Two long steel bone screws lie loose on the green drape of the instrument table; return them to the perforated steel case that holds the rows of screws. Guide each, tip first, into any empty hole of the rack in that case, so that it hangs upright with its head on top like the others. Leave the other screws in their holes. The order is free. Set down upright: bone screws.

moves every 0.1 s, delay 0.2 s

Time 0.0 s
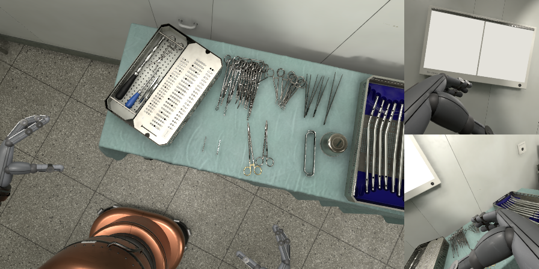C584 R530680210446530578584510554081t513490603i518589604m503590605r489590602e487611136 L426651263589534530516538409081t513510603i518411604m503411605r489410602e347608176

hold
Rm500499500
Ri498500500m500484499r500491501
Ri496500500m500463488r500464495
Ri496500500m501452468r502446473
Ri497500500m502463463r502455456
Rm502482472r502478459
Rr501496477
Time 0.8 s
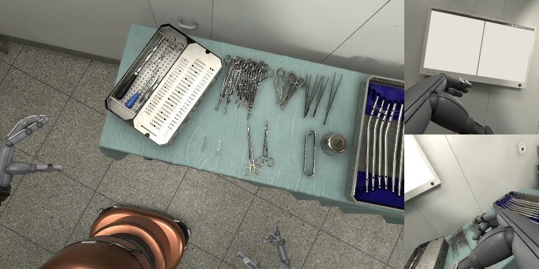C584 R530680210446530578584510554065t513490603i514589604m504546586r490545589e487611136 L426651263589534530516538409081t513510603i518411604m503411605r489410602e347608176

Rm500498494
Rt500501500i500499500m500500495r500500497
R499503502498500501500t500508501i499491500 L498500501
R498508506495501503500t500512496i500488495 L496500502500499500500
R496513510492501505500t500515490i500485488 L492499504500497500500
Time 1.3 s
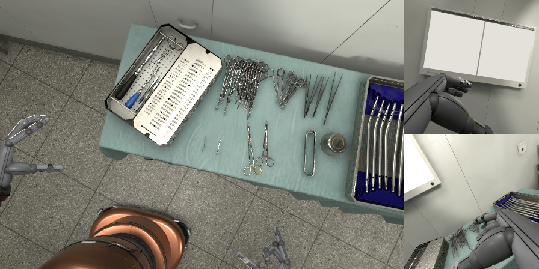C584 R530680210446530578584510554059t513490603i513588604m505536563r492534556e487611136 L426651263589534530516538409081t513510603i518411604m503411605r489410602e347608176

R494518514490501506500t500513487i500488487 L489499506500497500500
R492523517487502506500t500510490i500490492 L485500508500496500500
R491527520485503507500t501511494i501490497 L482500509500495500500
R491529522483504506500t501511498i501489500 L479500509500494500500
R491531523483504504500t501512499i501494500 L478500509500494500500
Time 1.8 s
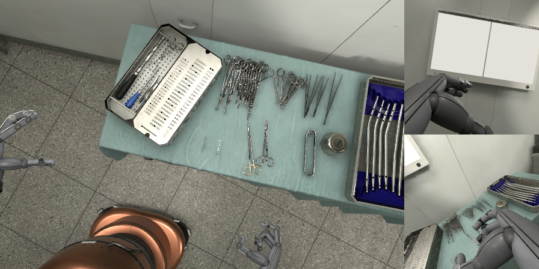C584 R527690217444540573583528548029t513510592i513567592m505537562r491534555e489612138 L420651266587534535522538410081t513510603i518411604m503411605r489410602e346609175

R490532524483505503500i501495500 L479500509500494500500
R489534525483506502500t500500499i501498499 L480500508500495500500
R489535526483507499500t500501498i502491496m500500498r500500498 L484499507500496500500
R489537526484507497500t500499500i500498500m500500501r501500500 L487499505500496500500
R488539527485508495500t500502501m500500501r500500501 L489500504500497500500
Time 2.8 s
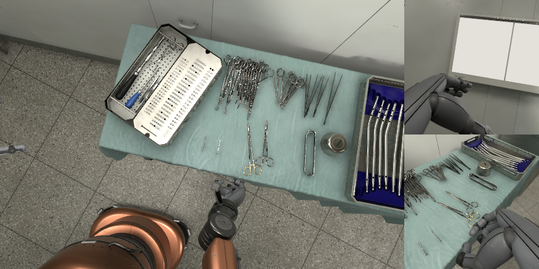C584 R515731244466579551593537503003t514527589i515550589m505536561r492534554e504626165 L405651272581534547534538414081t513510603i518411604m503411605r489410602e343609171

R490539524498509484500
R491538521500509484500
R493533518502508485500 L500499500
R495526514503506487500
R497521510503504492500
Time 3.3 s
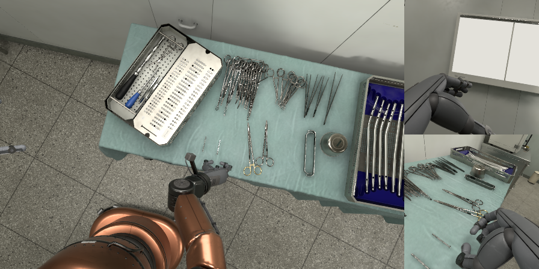C584 R510753257499586551599510486009t514524590i514555591m505536562r492534555e503647193 L405651272581534547534538414081t513510603i518411604m503411605r489410602e343609171

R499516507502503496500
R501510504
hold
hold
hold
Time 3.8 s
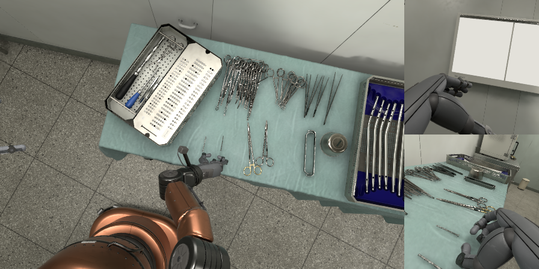C584 R510762261511584554598500481010t514524590i514556591m505536562r492534555e498661203 L405651272581534547534538414081t513510603i518411604m503411605r489410602e343609171

hold
R507496505500498500500
R515493511500496500500
R521494517500493500500
R522497520500491500500
R516502517500492500500
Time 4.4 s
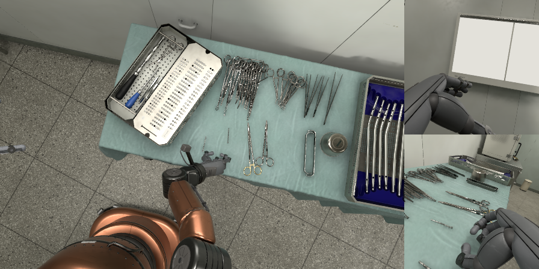C584 R513760264509584554599500484010t514524590i514556591m505536562r492534555e499660202 L405651272581534547534538414081t513510603i518411604m503411605r489410602e343609171

R508507510500494500500
R502505505
hold
hold
hold
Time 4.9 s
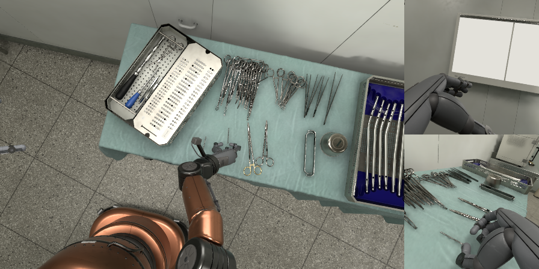C584 R519762271503584554600500496010t514524590i514556591m505536562r492534555e501663202 L405651272581534547534538414081t513510603i518411604m503411605r489410602e343609171

hold
R500500500
R501501501
R501503502
R501504503
R501504503
R500504502
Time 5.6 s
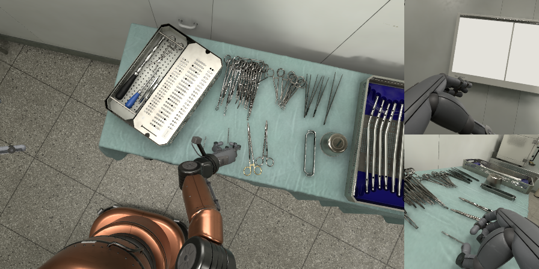C584 R519763272503584554600500496010t514524590i514556591m505536562r492534555e501664202 L405651272581534547534538414081t513510603i518411604m503411605r489410602e343609171

R500504502
R501504502
R501504502
R501504502500501500500
R502504502
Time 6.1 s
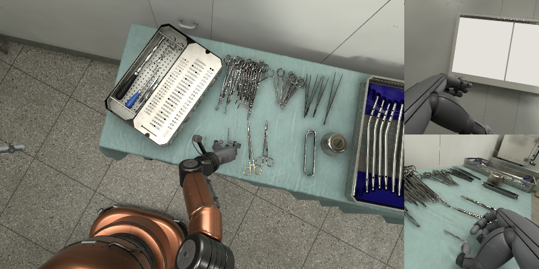C584 R520765273503584554600500496010t514524590i514556591m505536562r492534555e500666203 L405651272581534547534538414081t513510603i518411604m503411605r489410602e343609171

R502505501
R502505501
R502504501
R502504501
R502504500
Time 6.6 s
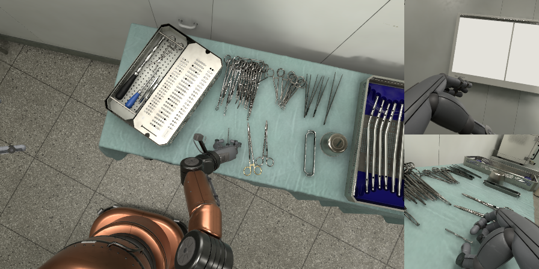C584 R520768274503584554600500495010t514524590i514556591m505536562r492534555e500669204 L405651272581534547534538414081t513510603i518411604m503411605r489410602e343609171

R502504500
R502503500
R502503500
R501503499
R500500500
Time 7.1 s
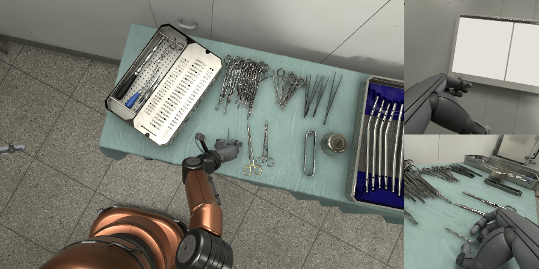C584 R521770275503584554600500495010t514524590i514556591m505536562r492534555e500671205 L405651272581534547534538414081t513510603i518411604m503411605r489410602e343609171

hold
hold
Rt500499500
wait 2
Rt500501500i500499500
R499500499t500505500i500495500
hold
Ri501495500
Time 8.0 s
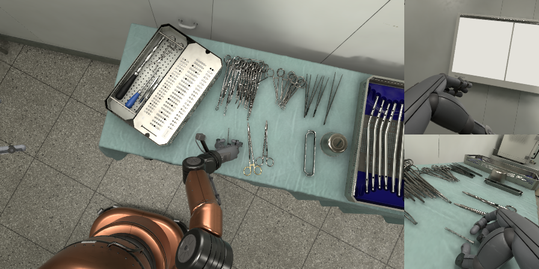C584 R522770275503584554600500495010t514523590i514555591m505536562r492534555e500671205 L405651272581534547534538414081t513510603i518411604m503411605r489410602e343609171

Ri501495500
Ri501495500
Rt500496500i501495500
Ri500495500
Rt500498500i500497500
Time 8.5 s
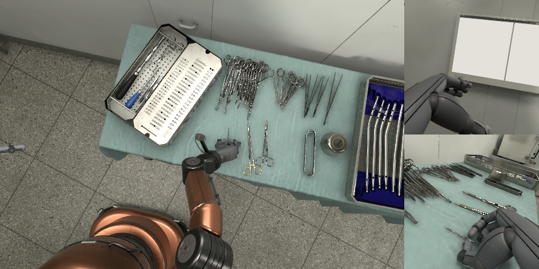C584 R521770275503584554600500495002t515528590i516548592m505536562r492534555e500671205 L405651272581534547534538414081t513510603i518411604m503411605r489410602e343609171

R500500500t500503500i500499499m500500499
Rt500506499i500498498m500500497r500500497
hold
Rt500504499i500498499m500500497
R500500500t500503499i500498499m500500497r500500498
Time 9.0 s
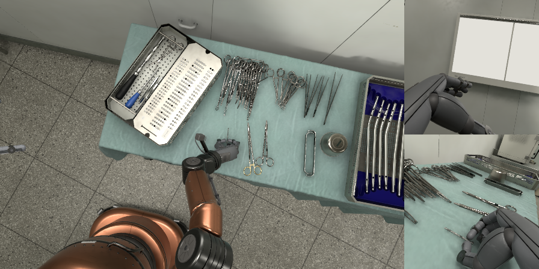C584 R521770275503584554600500495000t515528590i516544591m505536561r492534555e500671205 L405651272581534547534538414081t513510603i518411604m503411605r489410602e343609171

Rt500502500i500498500r500500498
R500501500i500499500m500500497r500500498
Ri500498500r500501498
Rt500502500
Rt500503499i501497498
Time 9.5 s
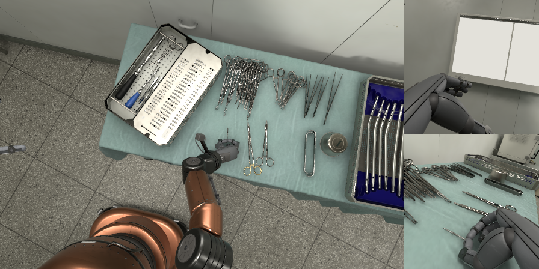C584 R521770275503584554600500495000t515531589i516543591m506537557r492534551e500672205 L405651272581534547534538414081t513510603i518411604m503411605r489410602e343609171

Ri501496498m500501499r500501499
Rt500504499
hold
Rm500500499r500500499
R500500500
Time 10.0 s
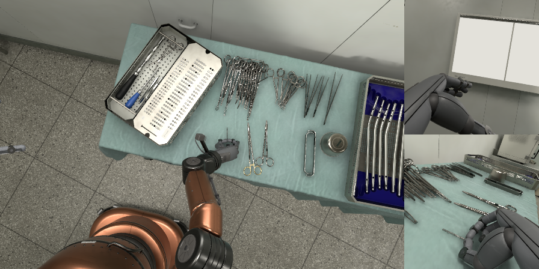C584 R521770275503584554600500495000t515531590i517542591m506537555r492535549e500672205 L405651272581534547534538414081t513510603i518411604m503411605r489410602e343609171

R500498500499499499500
R499495500497498498500
R498490501494497496500
R497486502492495495500
R494482502489493493500
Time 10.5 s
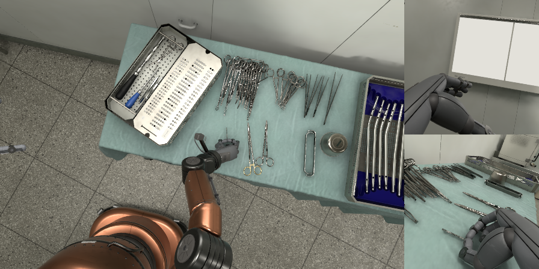C584 R521769274504586552600497497000t515531590i517542592m506537554r492535548e500671205 L405651272581534547534538414081t513510603i518411604m503411605r489410602e343609171

R490479502487492491500
R487476503486492491500
R484476504486492491500
R482476504486492491500
R479477504485491491500
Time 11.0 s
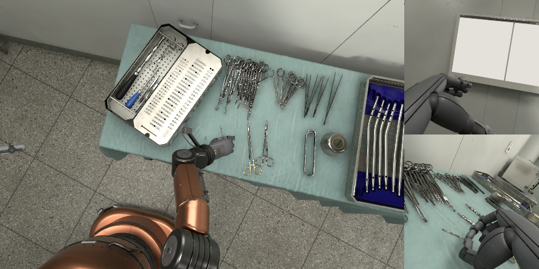C584 R517758275512594533598483513000t515531590i517542592m506537554r492535548e493662207 L405651272581534547534538414081t513510603i518411604m503411605r489410602e343609171

R477477505485491490500
R475478505486492490500
R474479505486492491500
R473480505486491491500
R472481505486491491500
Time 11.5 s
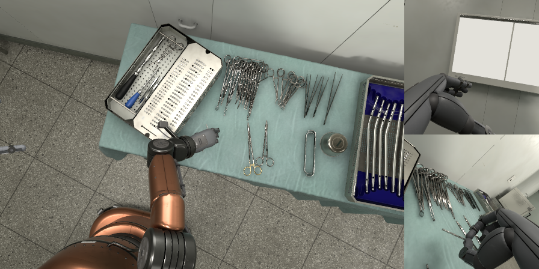C584 R505746277527596511590471534000t515531590i517542592m506537554r492535548e482655209 L405651272581534547534538414081t513510603i518411604m503411605r489410602e343609171

R471481505486492491500
R471483505486492491500
R471485505486491491500
R471487505486491491500
R471488505486492490500
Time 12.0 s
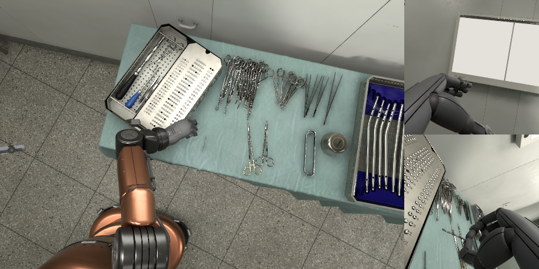C584 R490736279543590493577468556000t515531590i517542592m506537554r492535548e471651212 L405651272581534547534538414081t513510603i518411604m503411605r489410602e343609171

R473490505486492490500
R474492505486491491500
R475495504486491491500
R476497504486492491500
R479499504486492491500
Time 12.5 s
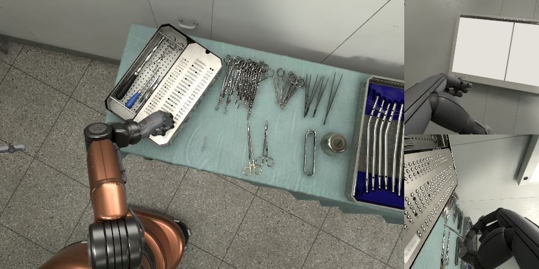C584 R476730281561576480560472575000t515531590i517542592m506537554r492535548e458653214 L405651272581534547534538414081t513510603i518411604m503411605r489410602e343609171

R481502503486491491500
R483505502486491490500
R485507502486491490500
R489508502487492492500
R493509501490494493500
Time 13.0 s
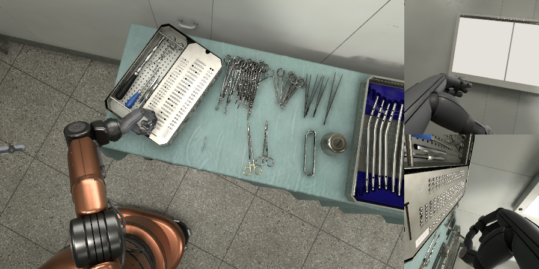C584 R466730283578556473542484589000t515531590i517542592m506537554r492535548e448660217 L405651272581534547534538414081t513510603i518411604m503411605r489410602e343609171

R496510500493495495500
R498510500495497497500
R499507500
hold
hold
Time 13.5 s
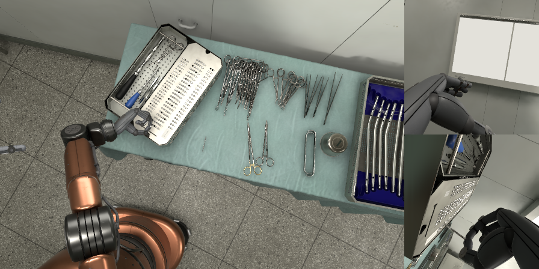C584 R463735283586544473533494594000t515531590i517542592m506537554r492535548e443666218 L405651272581534547534538414081t513510603i518411604m503411605r489410602e343609171

R500500500500500500500
R501501502499500497500
R501502505497500494500t501503499i500495497
R501502505496500493500
R501502504496500492500
R500503502496500493500
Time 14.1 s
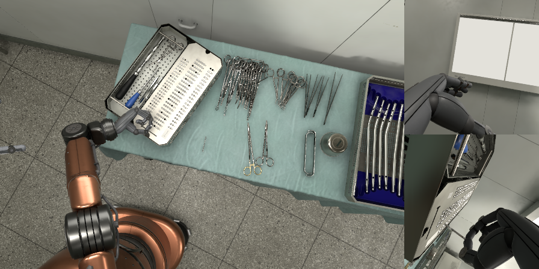C584 R463736284588539472532494594000t515531590i516542591m506537554r492535548e441670219 L405651272581534547534538414081t513510603i518411604m503411605r489410602e343609171

R500503501497500495500
R500501500498500497500
hold
hold
R500500500498500502500
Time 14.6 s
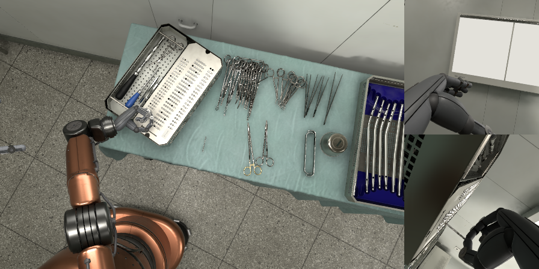C584 R463737285591528470532496595000t515531590i516542592m506537554r492535548e438677219 L405651272581534547534538414081t513510603i518411604m503411605r489410602e343609171

R500500501496499504500
R500499501496500504500
R500499500496500503500
hold
hold
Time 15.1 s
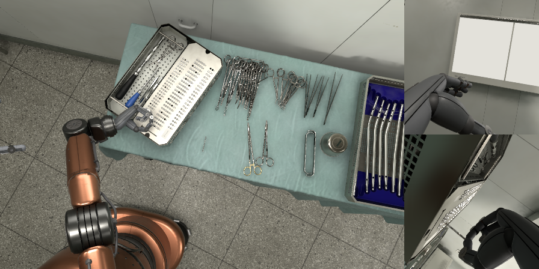C584 R463737286590530469532502595000t515531590i516542592m506537554r492535548e439676219 L405651272581534547534538414081t513510603i518411604m503411605r489410602e343609171

hold
R501501500
R501502500499500500500
R501504500
R500505499
R500504499
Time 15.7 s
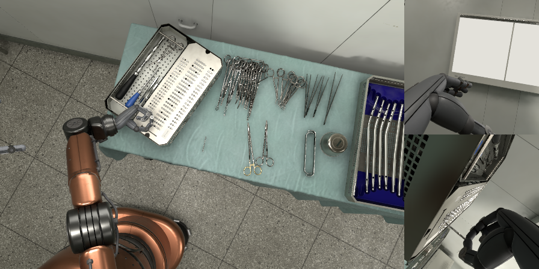C584 R463737286590530468531505595000t515531590i516542592m506537554r492535548e439676219 L405651272581534547534538414081t513510603i518411604m503411605r489410602e343609171

R500504500
R500505500
R500505500
R500504500
R501504500
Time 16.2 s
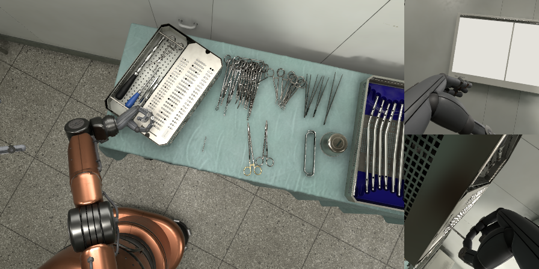C584 R463740286590530468531505595000t515531591i516542592m506537554r492535548e439678219 L405651272581534547534538414081t513510603i518411604m503411605r489410602e343609171

R501505500
R500505500
R500504500
R500504499
R500505499
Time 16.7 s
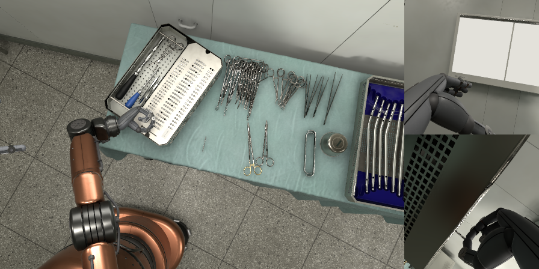C584 R463743286590530468531505595000t515531591i516542592m506537554r492535548e439681219 L405651272581534547534538414081t513510603i518411604m503411605r489410602e343609171

R500505500
R500505500
R500504500
R500503500
R500503500
